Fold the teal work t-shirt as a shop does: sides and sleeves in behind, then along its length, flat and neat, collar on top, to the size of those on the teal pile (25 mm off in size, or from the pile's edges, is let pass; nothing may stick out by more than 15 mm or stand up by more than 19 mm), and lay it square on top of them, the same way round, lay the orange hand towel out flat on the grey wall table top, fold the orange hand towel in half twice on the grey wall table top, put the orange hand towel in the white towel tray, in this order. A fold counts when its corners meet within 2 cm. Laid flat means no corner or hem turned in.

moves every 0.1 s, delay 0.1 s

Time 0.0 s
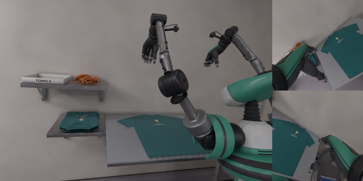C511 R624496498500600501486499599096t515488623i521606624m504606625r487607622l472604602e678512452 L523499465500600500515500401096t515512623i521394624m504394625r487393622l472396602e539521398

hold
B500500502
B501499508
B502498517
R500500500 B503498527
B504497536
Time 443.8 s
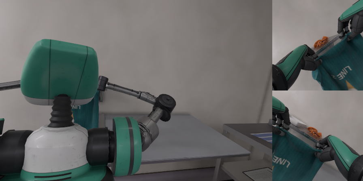C511 R435553478468575557477435573003t513543623i525558626m504563627r488557620l472554609e540555430 L397556468503576565500565424000t523455622i515440626m503446625r488451622l472448609e328552369

R501528499506500502500 L501528499506499499500
R501524499505500502500 L501524499505499499500
R501519499503501501500e504508500 L500519499504499499500
R500512499502501501500e501502500 L500512500e498504500
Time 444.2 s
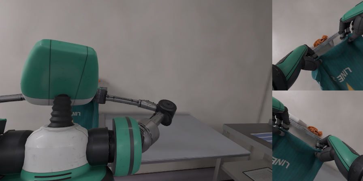C511 R436564478466570563479429567003t513543622i525558626m504563627r488557620l473554609e542561430 L397567468503570571502571430000t523454622i515440626m503446625r488451622l472448609e326559369

R500508499 L500508500501500500500e499500499
R500503500501500500500 L500502500501500500500
L500501499
hold
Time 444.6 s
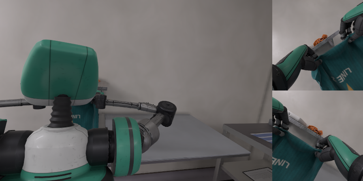C511 R436568478466568564481428566003t513543622i525558626m504563627r488557620l473554609e543562430 L397571468503569573502573431000t523454622i515439626m503446625r488451622l472448609e326561368

R500499499
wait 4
B501500500
B502500500
B504500500
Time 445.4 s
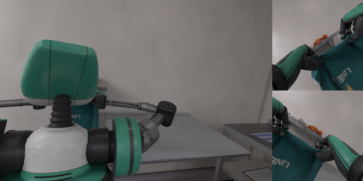C511 R436568478466568565480428566003t513543622i525558626m504563627r488557620l472554609e542562430 L397570468503568573502573431000t523454622i515439626m503446625r488451622l472448609e325561368

B506500500
B508500500
B509500500
B510500500
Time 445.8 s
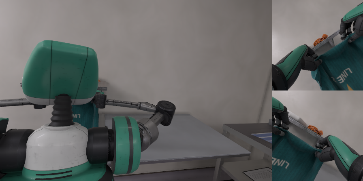C511 R435568481466568565480428566003t513543622i525558626m504563627r488557620l473554609e542562433 L397570471503568573502573431000t523454622i515439626m503446625r488451622l472448609e325561371

B512500500
B513500500
B514500500
B515500500
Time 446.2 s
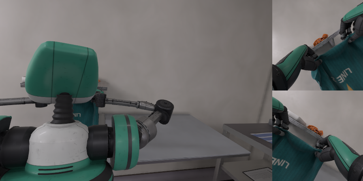C511 R434568485466568565480428566003t513543622i525558626m504563627r488557620l473554609e541562437 L395570475503568573502573431000t523454622i515439626m503446625r488451622l472448609e324561375

B516500500
B517500500
B517500500
B518499500
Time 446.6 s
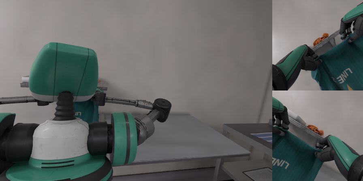C511 R432568492466568565480428566003t513543622i525559626m504563627r488557620l472554609e539562443 L394570482503568573502573431000t523454622i515439626m503446625r488451622l472448609e322561381

B518499500
B518500500
B518500499
B517500500
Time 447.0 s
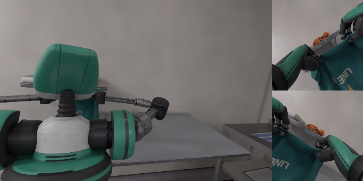C511 R431568499466568565480428566003t513543622i525559626m504563627r488557620l472554609e537562450 L392571489503569573502573431000t523454622i515439626m503446625r488451622l472448609e320561388

B517500500
B516500500
B516499499
B515500500
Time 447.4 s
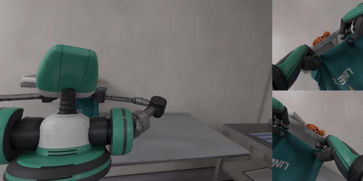C511 R429568505466568565480428566003t513543622i525559626m504563627r488557620l473554609e536562457 L391571495503568573502573431000t523454622i515439626m503446625r488451622l472448609e319561395

B514500500
B512500500
B511500500
B509500500
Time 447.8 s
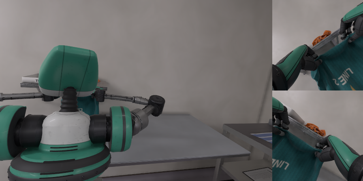C511 R427568511466568565480428566003t513543622i525559626m504563627r488557620l473554609e535562462 L389571501503569573502573431000t523454622i515439626m503446625r488451622l472448609e318561401

B508500500
B506500500
B505500500
B503500500
